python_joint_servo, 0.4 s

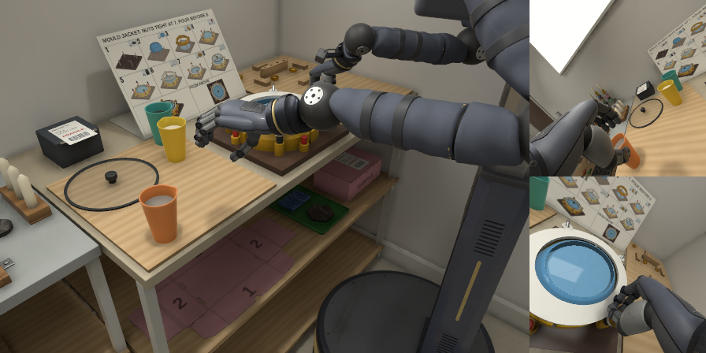R joints -9 12 -39 115 -31 -85 66, 371 -111 902, 0 1 -100, 89 -45 0, 0, tips 27 46 118, 22 54 123, 1 58 124, -10 43 56, -22 42 50. L joints -45 31 10 128 -19 -24 53, 376 354 999, 50 7 -87, -86 -11 -50, 44, tips 15 -18 124, 21 -76 125, 4 -77 125, -12 -77 121, -27 -78 109. Torso joints 886. Base. Camera -28 913 1396, 41 -72 -56, -87 -49 -1
right.servo_j([-0.160, 0.206, -0.680, 2.005, -0.533, -1.481, 1.154])
right.gripper.move(0.000)
right.move_thumb(0.027, 0.046, 0.118)
right.move_index(0.022, 0.054, 0.123)
right.move_middle(0.001, 0.058, 0.124)
right.move_ring(-0.010, 0.043, 0.056)
right.move_little(-0.022, 0.042, 0.050)
left.servo_j([-0.785, 0.538, 0.168, 2.234, -0.338, -0.423, 0.928])
left.gripper.move(0.044)
left.move_thumb(0.015, -0.018, 0.124)
left.move_index(0.021, -0.076, 0.125)
left.move_middle(0.004, -0.077, 0.125)
left.move_ring(-0.012, -0.077, 0.121)
left.move_little(-0.027, -0.078, 0.109)
torso.move(0.886)
base.move(0.000, 0.000, 0.000)

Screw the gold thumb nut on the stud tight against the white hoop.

right.servo_j([-0.169, 0.206, -0.683, 2.010, -0.543, -1.486, 1.163])
right.move_thumb(0.019, 0.059, 0.113)
right.move_index(0.021, 0.041, 0.119)
right.move_middle(0.005, 0.040, 0.117)
left.servo_j([-0.791, 0.534, 0.171, 2.237, -0.341, -0.420, 0.928])
left.move_little(-0.027, -0.079, 0.109)
